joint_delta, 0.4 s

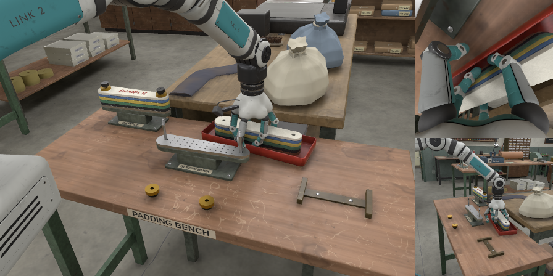R joints 29 71 57 0 52 -7, 663 -334 823, 0 0 -100, 93 -38 0, 105, tips 0 -55 147, 25 -9 151, 37 52 149, -37 51 149, -11 -6 148. Torso joints 753. Base. Camera -136 -369 1333, 83 17 -53, 16 -99 -6

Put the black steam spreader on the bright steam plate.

R500492506500501501485t500500500i499504500m498495500r503494500l502505499 B500500500
